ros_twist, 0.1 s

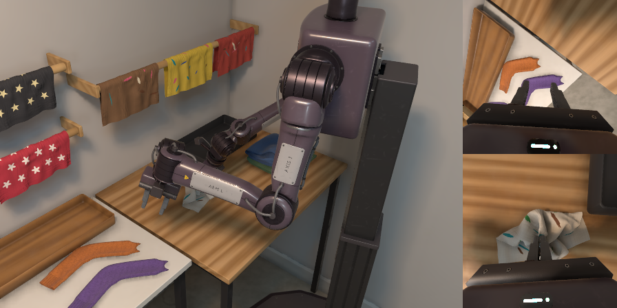R 473 -99 849, 41 -6 -91, -14 -99 0, 2. L 475 248 991, 30 7 -95, -93 -19 -31, 44. Base. Camera -69 1097 1822, 28 -79 -54, -93 -35 3

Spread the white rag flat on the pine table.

right_twist: {linear: {x: 0.003, y: -0.008, z: -0.032}, angular: {x: 0.00, y: 0.00, z: 0.00}}
right_gripper: {position: 0.000}
left_twist: {linear: {x: 0.000, y: 0.000, z: 0.000}, angular: {x: 0.00, y: 0.00, z: 0.00}}
left_gripper: {position: 0.044}
cmd_vel: {linear: {x: 0.000, y: 0.000}, angular: {z: 0.00}}
